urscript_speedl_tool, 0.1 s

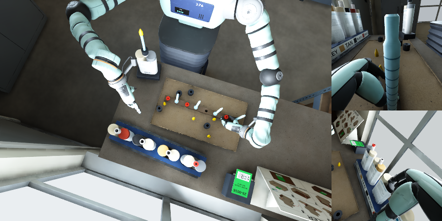R -117 750 201, 25 97 6, 22 0 -98, 61, tips 13 -11 103, 13 89 104, 5 37 63. L 322 1026 179, -6 74 67, 100 0 9, 18, tips 13 -18 104, 13 -60 106, 5 -36 62. Base. Camera 1061, 0 98 21, 100 0 0

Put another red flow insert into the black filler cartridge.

speedl(in_tool([0.000, 0.000, 0.000, 0.00, 0.00, 0.00]), a=5) # right
rq_move(63) # right
set_thumb([0.000, 0.000, 0.000]) # right
set_index([0.000, 0.000, 0.000]) # right
set_middle([0.000, 0.000, 0.000]) # right
speedl(in_tool([0.000, 0.000, 0.000, 0.00, 0.00, 0.00]), a=5) # left
rq_move(198) # left
set_thumb([0.000, 0.000, 0.000]) # left
set_index([0.000, 0.000, 0.000]) # left
set_middle([0.000, 0.000, 0.000]) # left
set_base([0.000, 0.000, 0.00])
